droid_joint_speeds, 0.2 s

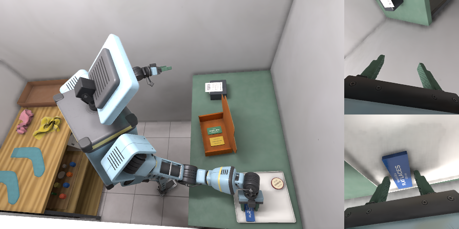R joints 41 21 45 72 -31 -98 75, 321 -694 21, -29 -34 -89, 76 -65 0, 57. L joints 26 23 -13 129 13 -61 51, 530 213 231, 92 -22 -33, 0 84 -54, 79. Torso joints 483. Base. Camera 125 -663 1229, 18 49 -85, 77 -61 -19

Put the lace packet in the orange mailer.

[0.00, 0.00, 0.00, 0.00, 0.00, 0.00, 0.00, 0.52, 0.00, 0.00, 0.00, 0.00, 0.00, 0.00, 0.00, 0.28, 0.000, 0.000, 0.000, 0.00]
